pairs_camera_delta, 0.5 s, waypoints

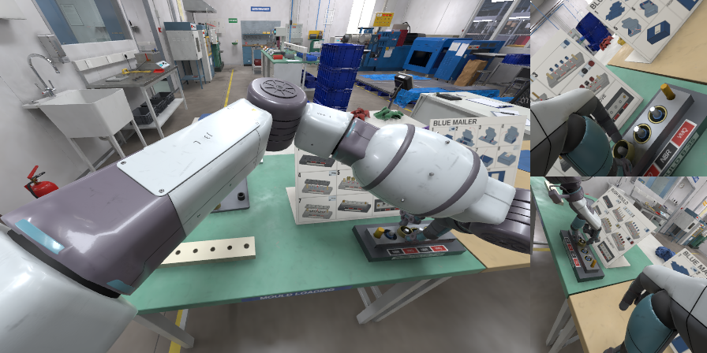R 802 116 395, -1 77 64, -70 -46 55, 45, tips 21 13 153, 21 103 155, 9 54 93. L 422 155 524, -13 71 70, -22 66 -72, 17, tips 23 -32 153, 23 -81 155, 9 -56 79. Base. Head 26 39. Camera 1374, 0 -77 -64

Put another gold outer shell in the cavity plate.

R: position x=+0 y=+0 z=+0 grip=-1 thumb thumb_x=+0 thumb_y=+0 thumb_z=+0 index index_x=+0 index_y=+0 index_z=+0 middle middle_x=+0 middle_y=+0 middle_z=+0 | L: position x=+1 y=+1 z=+2 rotation rx=-0.1 ry=+0.3 rz=+0.0 grip=-15 thumb thumb_x=+1 thumb_y=-10 thumb_z=-2 index index_x=+1 index_y=+10 index_z=-2 middle middle_x=+0 middle_y=+0 middle_z=+0 | base forward=+0 left=+1 turn_left=+0.0
